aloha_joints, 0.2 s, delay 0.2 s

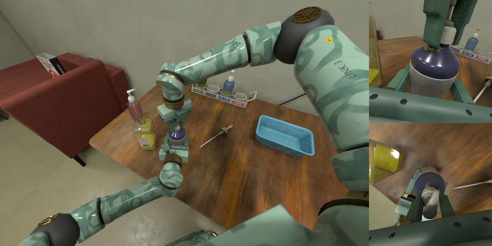R joints 117 24 -120 97 -100 79 -151, 503 -117 148, 0 -2 -100, 26 -96 2, 29. L joints 48 6 -89 87 -28 -68 -69, 515 -120 71, 90 -42 -13, -42 -91 -2, 72. Torso joints 272. Base. Head -20 48. Camera 168 -27 556, 63 -23 -74, -34 -94 0
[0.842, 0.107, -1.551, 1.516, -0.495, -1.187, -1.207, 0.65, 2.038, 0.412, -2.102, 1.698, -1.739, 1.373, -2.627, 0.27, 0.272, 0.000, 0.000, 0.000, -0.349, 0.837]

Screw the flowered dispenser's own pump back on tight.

[0.843, 0.106, -1.551, 1.513, -0.495, -1.186, -1.208, 0.60, 2.029, 0.404, -2.108, 1.693, -1.750, 1.366, -2.617, 0.22, 0.272, 0.000, 0.000, 0.000, -0.347, 0.837]
